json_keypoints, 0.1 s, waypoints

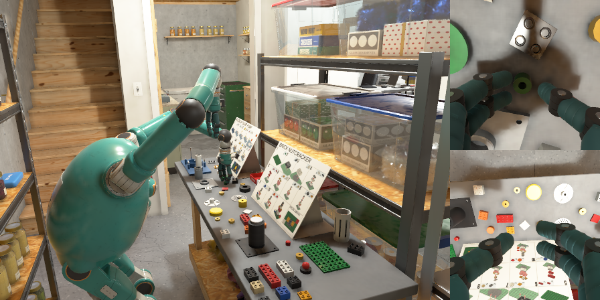R 424 -115 368, 0 0 -100, 0 100 0, 22, tips 0 -20 145, 12 19 146, -12 19 146. L 567 230 29, 0 1 -100, 17 -98 -1, 26, tips 0 22 146, 12 -21 147, -12 -21 147. Base. Camera 80 -1427 683, 27 92 -27, 96 -29 -3
{"right": {"points": [424.1, -115.4, 487.7, 424.0, -136.4, 367.7, 424.0, -94.2, 367.7], "thumb": [0.0, -20.0, 145.0], "index": [11.5, 19.3, 146.5], "middle": [-11.5, 19.3, 146.5]}, "left": {"points": [566.8, 229.1, 148.9, 570.5, 207.5, 28.8, 562.6, 252.3, 29.1], "thumb": [0.0, 21.9, 145.8], "index": [11.5, -20.7, 146.6], "middle": [-11.5, -20.7, 146.6]}, "base": [0.0, 0.0, 0.000]}

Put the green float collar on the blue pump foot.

{"right": {"points": [424.0, -115.4, 487.8, 423.9, -136.5, 367.8, 423.9, -94.1, 367.8], "thumb": [0.0, -20.3, 145.1], "index": [11.5, 19.7, 146.6], "middle": [-11.5, 19.7, 146.6]}, "left": {"points": [566.3, 229.2, 137.2, 570.2, 207.5, 17.1, 562.2, 252.3, 17.4], "thumb": [0.0, 21.8, 145.8], "index": [11.5, -20.4, 147.0], "middle": [-11.5, -20.4, 147.0]}, "base": [-0.3, 0.5, -0.001]}
